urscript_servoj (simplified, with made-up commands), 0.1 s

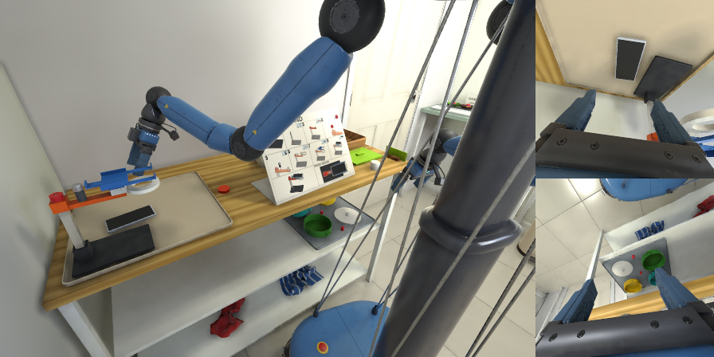R joints -6 -49 137 -2 -68 6, 226 -208 42, 35 0 -94, 0 100 0, 94. L joints 47 34 80 -29 -98 54, 405 717 184, -19 49 -85, -95 -32 3, 89. Torso joints 780. Base. Camera -391 513 538, 83 -24 -50, -29 -96 -1
right: servoj([-0.1008, -0.8526, 2.3925, -0.0357, -1.1800, 0.1047])
right: rq_move(0)
left: servoj([0.8175, 0.5874, 1.3899, -0.4985, -1.7021, 0.9355])
left: rq_move(13)
set_torso([0.780])
set_base([0.000, 0.000, 0.0000])

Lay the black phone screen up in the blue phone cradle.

right: servoj([-0.0984, -0.8521, 2.3920, -0.0347, -1.1800, 0.1022])
left: servoj([0.8113, 0.5421, 1.3117, -0.4759, -1.6047, 1.0329])
set_base([0.000, 0.000, 0.0001])
